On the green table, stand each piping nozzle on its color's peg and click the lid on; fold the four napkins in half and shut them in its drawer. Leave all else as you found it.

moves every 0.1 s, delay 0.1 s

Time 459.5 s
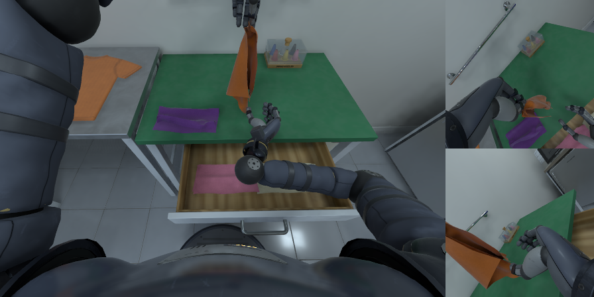C557 R528595349474509596596500527041t515519625i521575626m504575625r487576622l472578609e592606286 L517545370495598480480479404000t519450619i522444627m505461621r488453622l472417610e450517314 E500557

hold
R499500502t500503499i500497499r500498500l500497500
R498501505t501507499i500495499m500499500e497505496
R497501508501500500500t500502500i500498500m500500501e494507495
R496502510t500506499i500496500m500499500r500497500l500498500e493507496
R495502513501500501500t500500501i500499500e491508496
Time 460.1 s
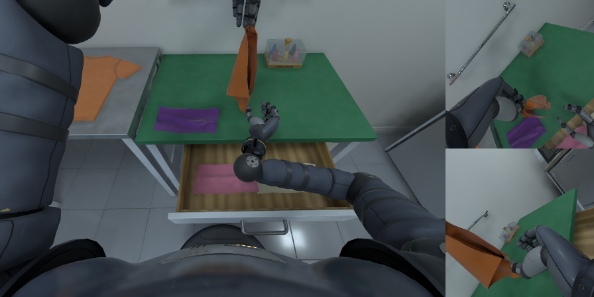C557 R527596351474508596596500527034t515524624i521572625m504574625r487574622l472575609e591607285 L517545370495598480480479404000t519450619i522444627m505461621r488453622l472417610e449517314 E500557

R495502515t501508498i500495499m500497499e490510495
R495501516t500497500i500501500m500497500e489510495
R495500516t500497500e488509495
R496500514e489507497
R497500511e492506498
